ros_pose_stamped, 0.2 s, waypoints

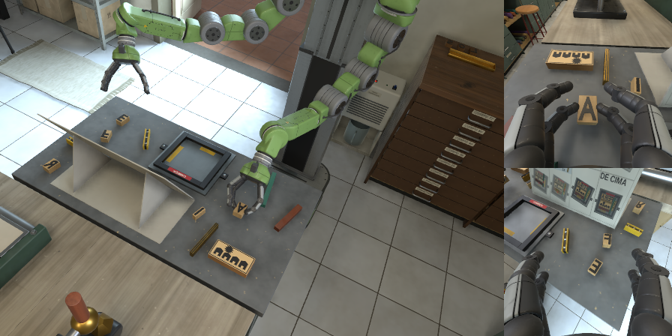R 632 -536 138, 59 37 -72, 54 -84 0, 126, tips 18 -74 147, 18 74 147, -18 74 147, -18 -74 147. L 805 43 60, 82 4 -57, 5 -100 0, 45, tips 18 31 147, 18 -30 147, -18 -21 146, -18 21 146. Base. Camera 1453 279 1007, -64 -22 -74, -46 88 14
right_pose: {position: {x: 0.6322, y: -0.5363, z: 0.1376}, orientation: {x: -0.890, y: -0.258, z: -0.360, w: 0.105}}
right_gripper: {position: 0.1261}
right_thumb: {thumb_x: 0.0184, thumb_y: -0.0739, thumb_z: 0.1467}
right_index: {index_x: 0.0184, index_y: 0.0737, index_z: 0.1467}
right_middle: {middle_x: -0.0184, middle_y: 0.0737, middle_z: 0.1467}
right_ring: {ring_x: -0.0184, ring_y: -0.0737, ring_z: 0.1467}
left_pose: {position: {x: 0.8047, y: 0.0429, z: 0.0597}, orientation: {x: -0.884, y: -0.021, z: -0.466, w: 0.011}}
left_gripper: {position: 0.0450}
left_thumb: {thumb_x: 0.0184, thumb_y: 0.0308, thumb_z: 0.1468}
left_index: {index_x: 0.0184, index_y: -0.0302, index_z: 0.1465}
left_middle: {middle_x: -0.0184, middle_y: -0.0208, middle_z: 0.1457}
left_ring: {ring_x: -0.0184, ring_y: 0.0207, ring_z: 0.1457}
base: {forward: 0.0000, left: 0.0000, turn_left: 0.000}

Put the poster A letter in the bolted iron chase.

right_pose: {position: {x: 0.6320, y: -0.5364, z: 0.1376}, orientation: {x: -0.890, y: -0.258, z: -0.360, w: 0.104}}
right_thumb: {thumb_x: 0.0184, thumb_y: -0.0738, thumb_z: 0.1467}
right_index: {index_x: 0.0184, index_y: 0.0736, index_z: 0.1467}
right_middle: {middle_x: -0.0184, middle_y: 0.0736, middle_z: 0.1467}
right_ring: {ring_x: -0.0184, ring_y: -0.0736, ring_z: 0.1467}
left_pose: {position: {x: 0.7987, y: 0.0243, z: 0.0784}, orientation: {x: -0.885, y: -0.019, z: -0.464, w: 0.017}}
left_thumb: {thumb_x: 0.0184, thumb_y: 0.0305, thumb_z: 0.1462}
left_index: {index_x: 0.0184, index_y: -0.0306, index_z: 0.1458}
left_middle: {middle_x: -0.0184, middle_y: -0.0012, middle_z: 0.1380}
left_ring: {ring_x: -0.0184, ring_y: 0.0011, ring_z: 0.1380}
